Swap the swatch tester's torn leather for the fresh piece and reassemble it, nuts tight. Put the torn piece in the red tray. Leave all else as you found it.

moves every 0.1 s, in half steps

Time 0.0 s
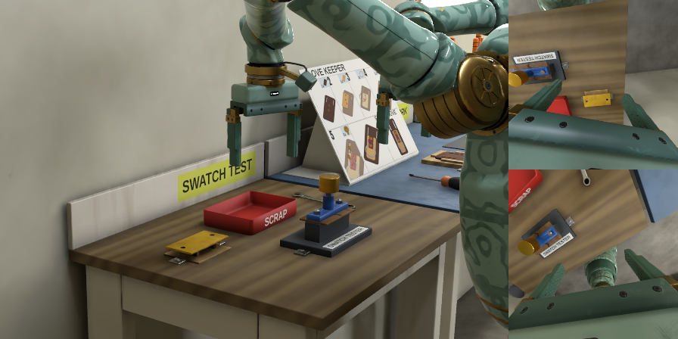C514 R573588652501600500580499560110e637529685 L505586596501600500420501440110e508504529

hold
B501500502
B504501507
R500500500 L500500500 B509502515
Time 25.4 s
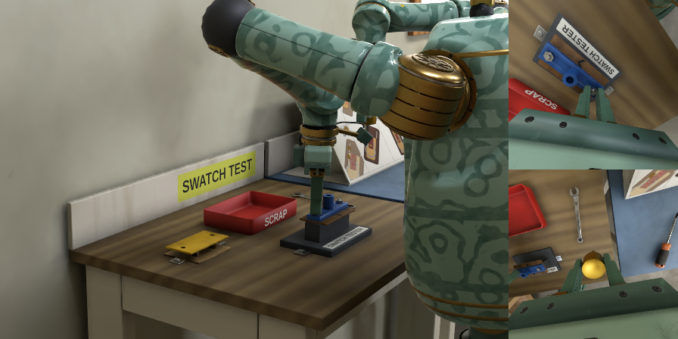C514 R560587698500600500555500584037e630533718 L530617626500600500495500400012e491527576

hold
hold
hold
L505498496499512498510
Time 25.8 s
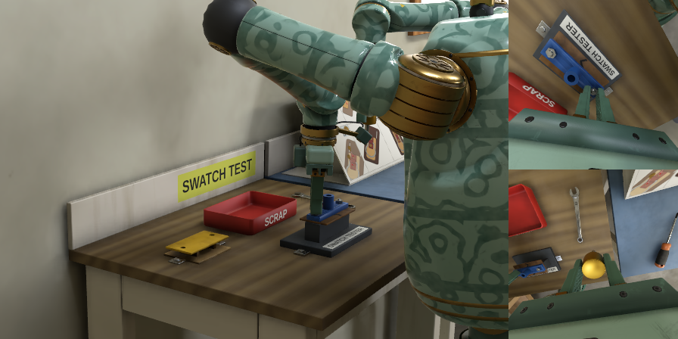C514 R560587698500600500555500583037e630533718 L530617626499600500497500400017e491526576

L505498496499526498509
L502498499500554500500e490522493
L500498500500580500500
L500500500498600501500
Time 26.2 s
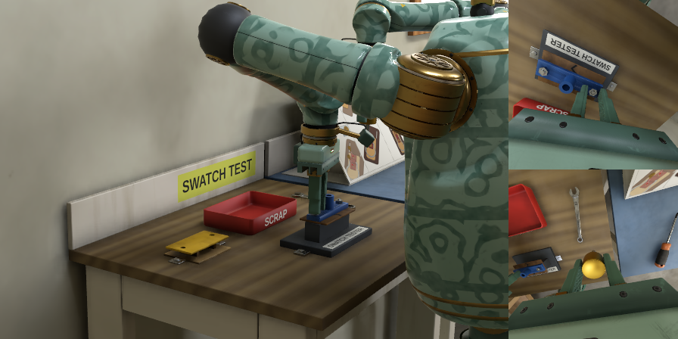C514 R560587698500600500555500583037e630533718 L530616626500600500454500411021e489530575

L501500498498610501500
L501500498500612500500
L501498498500614500500e488538489
L500500500500614500500
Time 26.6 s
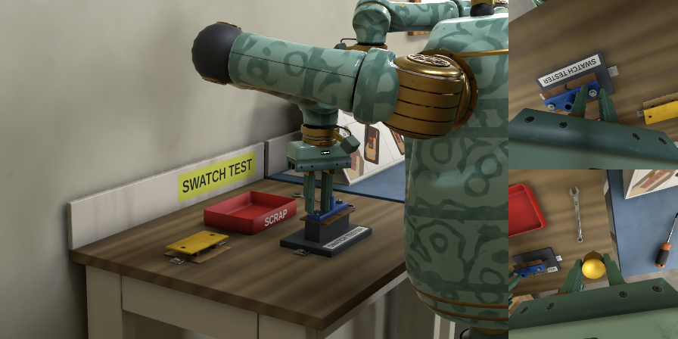C514 R560587698500600500555500583037e630533718 L530616626500600500404500473021e487537573

L500500500498614501500
L500500500498614501500
L501500498500614500500
L501500498500614500500e496540493
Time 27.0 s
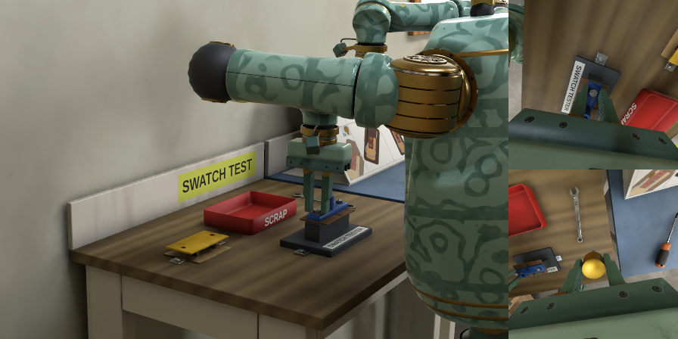C514 R560587698500600500555500583037e630533718 L530617626500600499415501553021e485544572

L499500498500614500500
L500500500500614500500
L500500500501612502500
L502498499501614502500
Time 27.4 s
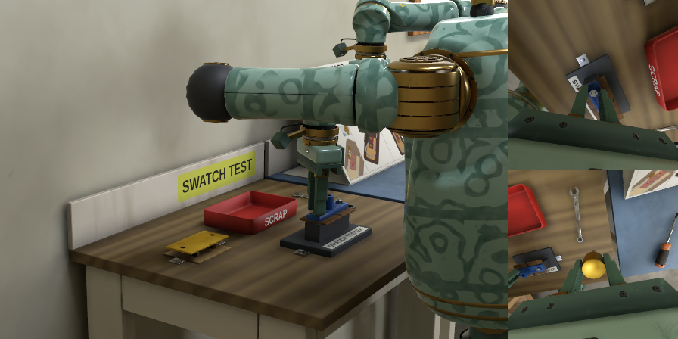C514 R560587698500600500555500583037e630533718 L530617626500600500482500598021e485552570

L501498498498614501500e501538496
L501500498498614501500
L499500498500614500500
L500500500500614500500
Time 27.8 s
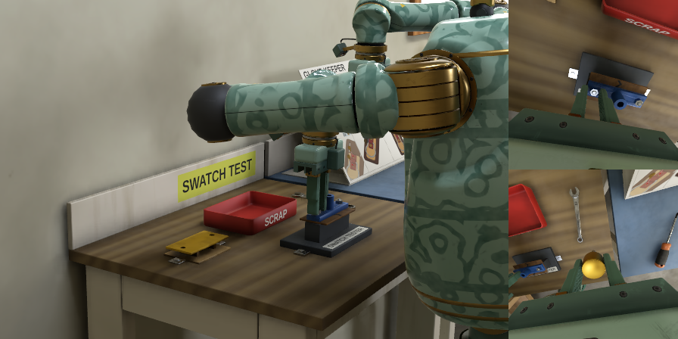C514 R560587698500600500555500583037e630533718 L530616626500600500561500579021e485559569

L502500499500614500500
L502500499500614500500e508538498
L499500498498614501500
L499500498498614501500
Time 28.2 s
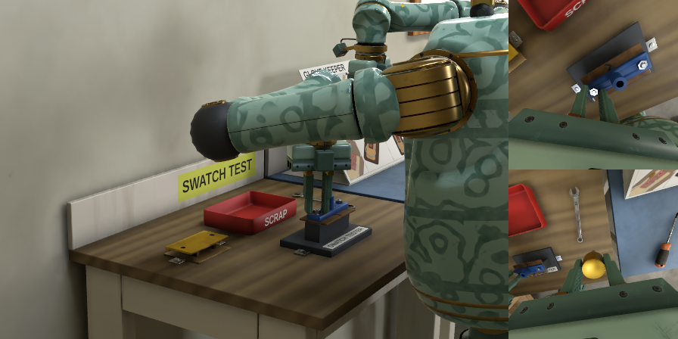C514 R560587698500600500555500583037e630533718 L530617626500600499600500509021e487567569

L501500498500612500500e510536497
L502498499500594500500
L500500500500572500500
L500500500500540500500
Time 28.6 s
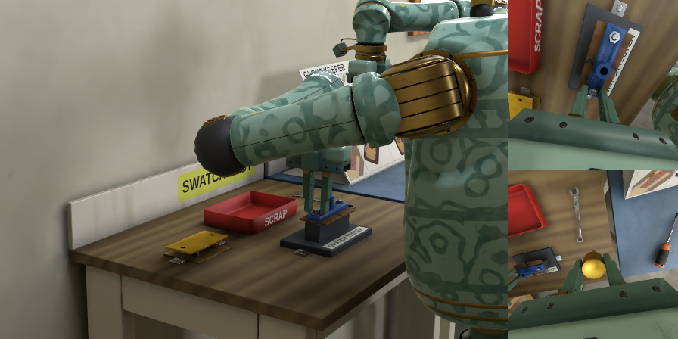C514 R560587698500600500555500583037e630533718 L530617626500600500586500449021e488573568

L501500498500514500500
hold
hold
L500498500500490500479
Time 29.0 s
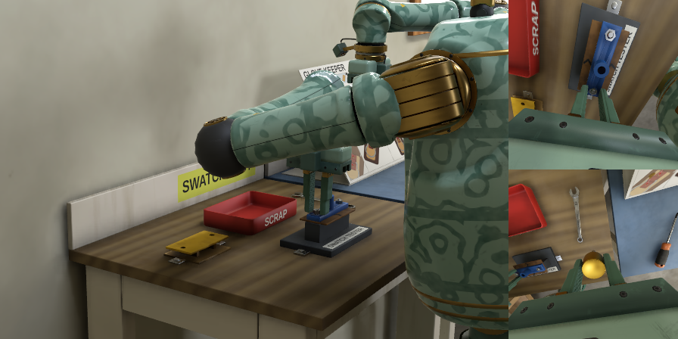C514 R560587698500600500555500583037e630533718 L530617626500600500585500448016e488573568

L500498500500476500500
L502498499500448500500e496488501
L502498499500420500500
L502498499502400499500
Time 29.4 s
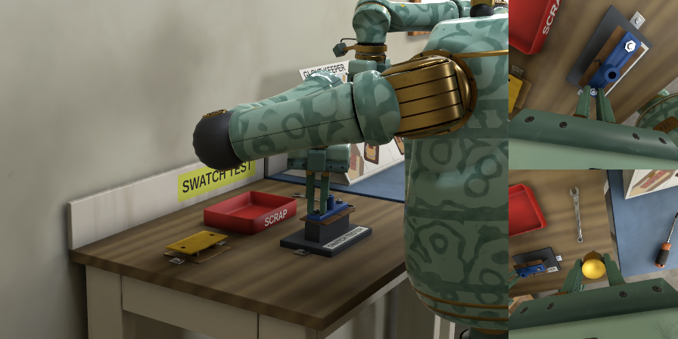C514 R560587698500600500555500583037e630533718 L530617626500600499599500489012e488570568

L500498500502390501500
L500498500501386502500e492466502
L498498501501384502500
L498498501501386502500
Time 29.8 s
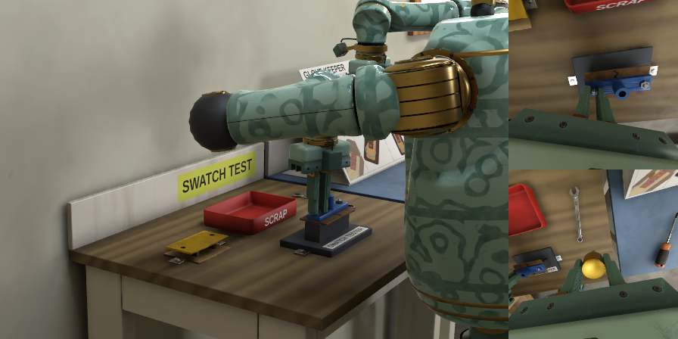C514 R561587698500600500555500583037e630533718 L531617626500600499575500566012e486563569

L498498499502388501500
L498498499501386502500
L496498499501386502500e497468503
R499496498 L495498497501386502500
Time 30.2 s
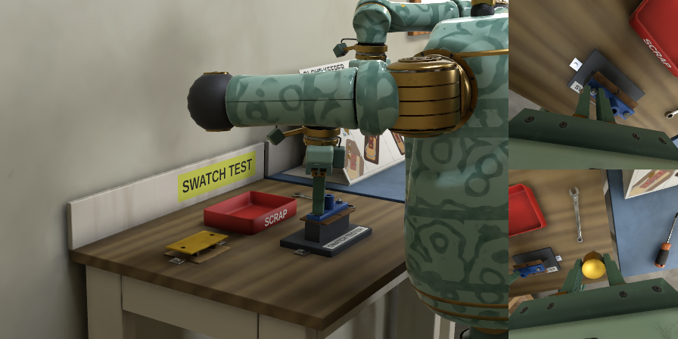C514 R561587698500600500555500583037e630533718 L531617626500600500502500600012e485556570

L495498497500386500500
L495498497500386500500
L496496495501386502500
L496496495501386502500
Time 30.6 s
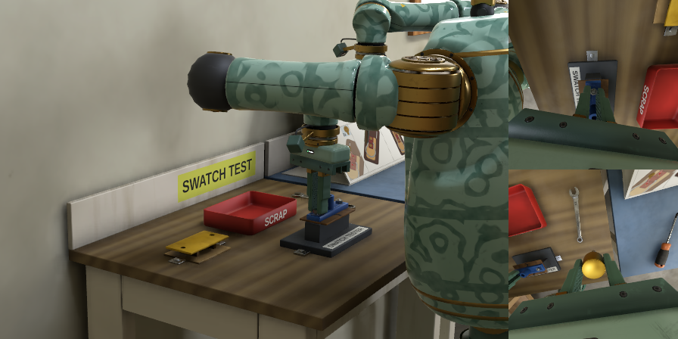C514 R561587698500600500555500583037e630533718 L531617627501600500427500569012e485548571

L496496495498386501500e504466507
L498496492498388501500
L498496492500388500500
L500496492500386500500
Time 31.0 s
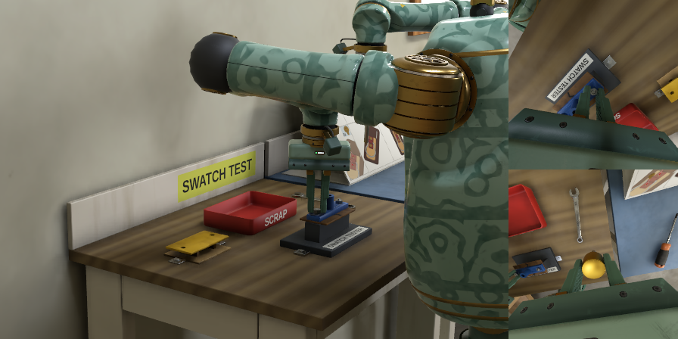C514 R560587698500600499555500583037e630533718 L530617627500600501400500493012e486541572

L500496492498386501500
L502496493498386501500
L502496493500386500500e511466509
L504496493499386498500
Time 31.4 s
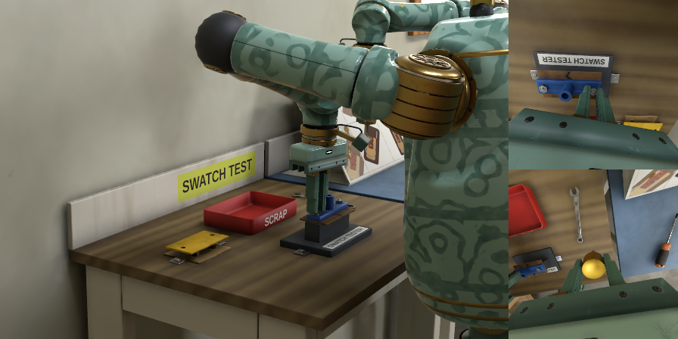C514 R560587698500600500555500583037e630533718 L530617627499600500438500421012e488533574

L505496494499390498500
L505496494499408498500
L505496496499430498500
L505496496500460500500
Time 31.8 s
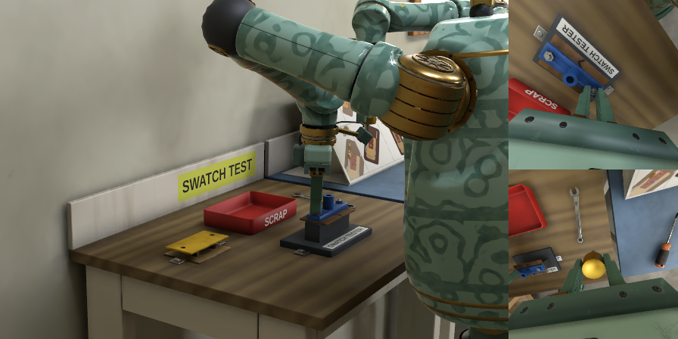C514 R560587698500600500555500583037e630533718 L530617626500600499494499400012e491527576

hold
L505496496499498498500
hold
hold
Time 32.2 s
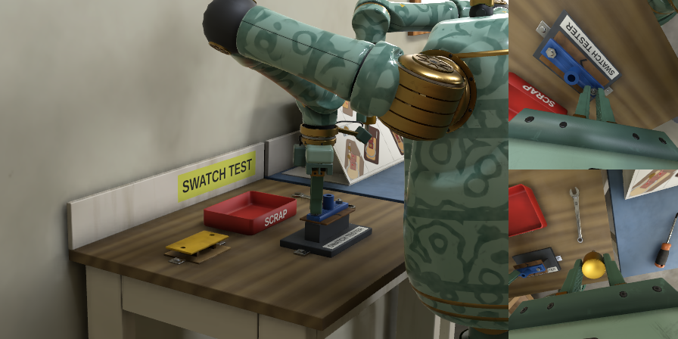C514 R560587698500600500555500583037e630533718 L530617626500600499498499400012e491526576

L506496498500512500510
L506496498500526500509
L503498497499554498500
L501500498499580498500
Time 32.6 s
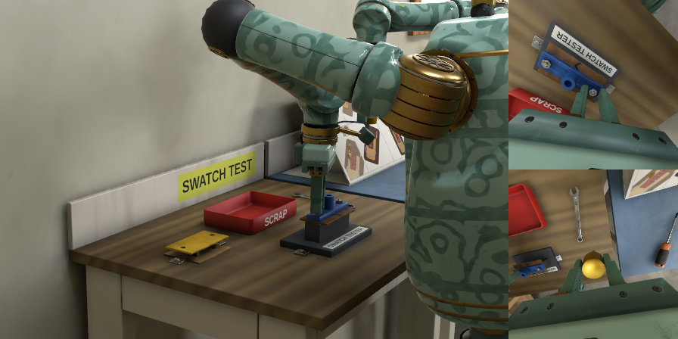C514 R561587698500600500555500583037e630533718 L530616626500600500470500404021e490528576

L499500498498600501500e485540490
L501500498498610501500
L502500499500614500500
L502500499500614500500
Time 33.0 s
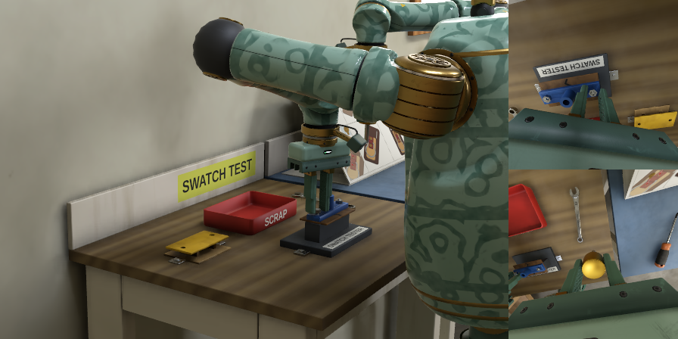C514 R560587698500600500555500583037e630533718 L530616626500600500411500454021e487536574

L500498500500612500500
L499500498498614501500
L499500498499614502500
L502500499500614500500e494538493
